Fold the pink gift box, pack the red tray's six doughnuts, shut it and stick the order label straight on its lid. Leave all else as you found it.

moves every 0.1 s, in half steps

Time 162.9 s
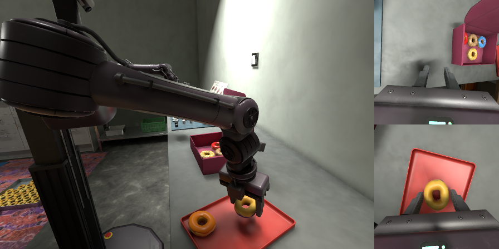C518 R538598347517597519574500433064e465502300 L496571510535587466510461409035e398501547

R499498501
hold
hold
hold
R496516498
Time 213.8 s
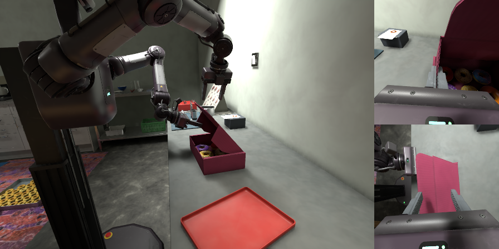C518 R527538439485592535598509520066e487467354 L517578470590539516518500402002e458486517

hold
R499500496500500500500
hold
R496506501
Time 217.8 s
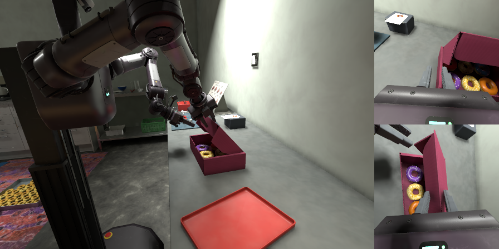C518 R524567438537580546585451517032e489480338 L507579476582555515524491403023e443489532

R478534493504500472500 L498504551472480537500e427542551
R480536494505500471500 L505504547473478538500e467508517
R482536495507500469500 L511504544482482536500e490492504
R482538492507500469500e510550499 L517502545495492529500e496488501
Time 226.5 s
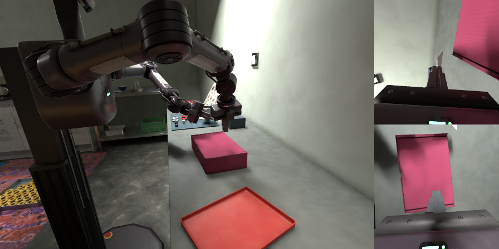C518 R539571426506593536598487517000e492487341 L532572478587542524458591493000e443506533

L461498411e538552465
L463498409e530570464
L464502411500498500500e527576459
L474502410
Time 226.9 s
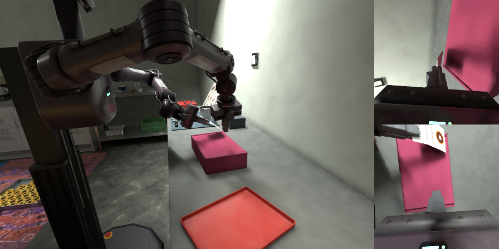C518 R539571426506593536598487517000e492487341 L524572458587542525458591492000e450519525

L488506410500498500500
L505512408
L515514416501498499500
L512508448
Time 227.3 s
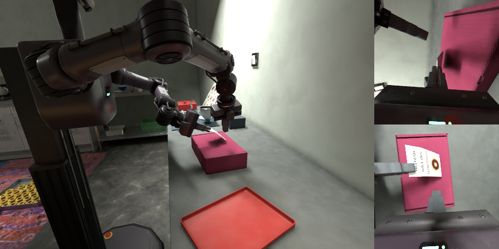C518 R539571426506593536598487517000e492487341 L525574438587542527458591492000e459531509

hold
hold
hold
hold
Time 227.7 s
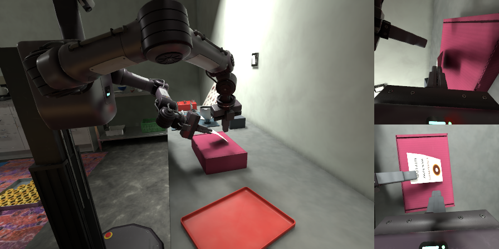C518 R539571426506593536598487517000e492487341 L525575436587542527459591492000e460531507

hold
hold
L499500501
hold
hold
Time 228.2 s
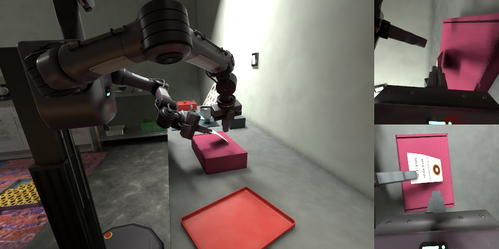C518 R539571426506593536598487517000e492487341 L526575436587542527459591492000e460531507

hold
R497514511 L499508501
R498528524 L497520500499500501500
R499534528 L494524500
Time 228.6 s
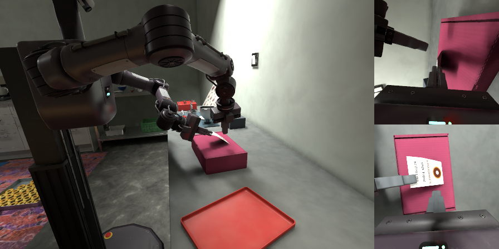C518 R539575429506593537598487517000e493489343 L525578436587543526458590492000e460531507

R499530525 L489524500498500504500
R497516514 L487524498500500506500
R497504503 L486526499500500506500
L487524498498502504500
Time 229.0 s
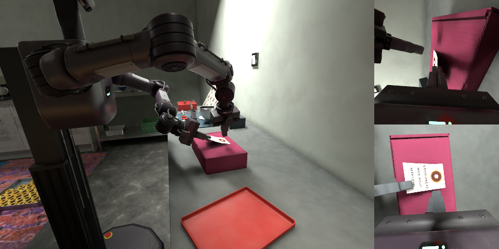C518 R539578432506593536598487517000e494491347 L523584436585546526455589491000e459533506

L490524498498500504500
L494524500498500504500
L494524500500500506500
L496514501
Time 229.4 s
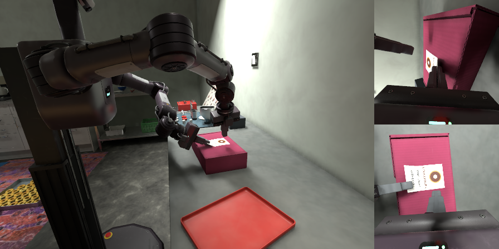C518 R539578432506593536598487517000e494491347 L522589436583549526452587491000e459535505

hold
L497500500
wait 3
R499498501
hold
hold
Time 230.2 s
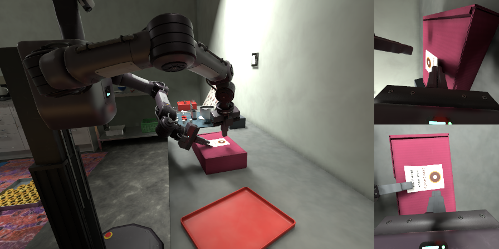C518 R540578432506593536598487517000e494491347 L522589436583549526452587491000e459534505

hold
R492512521
R486524540
R485530546
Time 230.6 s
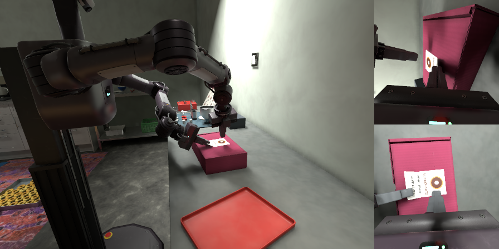C518 R538582438506593536598487517000e495493351 L522589436583549526452587491000e459535505

R487528542
R489526535
R490524525
R494522514499500499500
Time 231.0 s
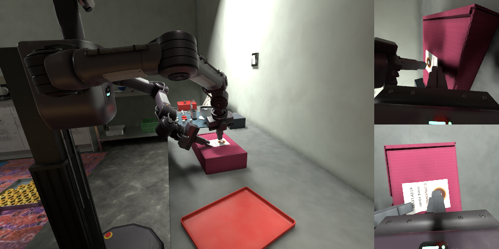C518 R536588445506593536598487517000e496497358 L522589436583549526452587491000e459535505

R495520507
R497518503
R499516501
hold
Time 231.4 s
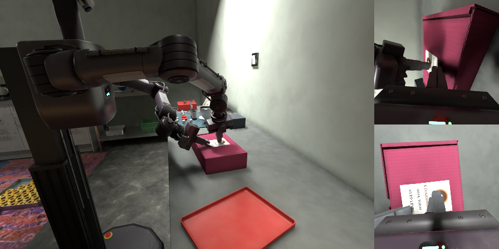C518 R536591445507593536598486517000e496499359 L522589436583549526452587491000e459534505

R497512500
hold
L497500500499500501510
L497498500499500501507
L497498500500500500509
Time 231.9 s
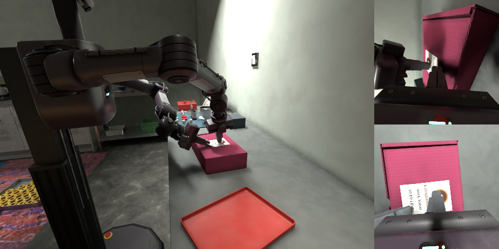C518 R536591445507593536598486517000e496499359 L522589436583549526452587490000e459535505

hold
L497496500
hold
L497496500500500500503
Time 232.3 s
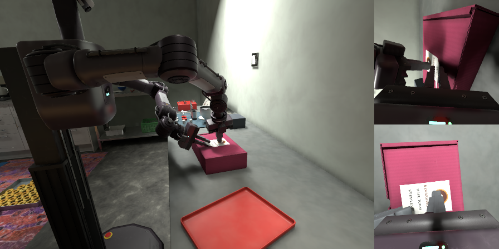C518 R536591445507593536598486517000e496499359 L522589436583549526452587490011e459535505

hold
L499496501
L490492498
R497508500 L480486496500500500503
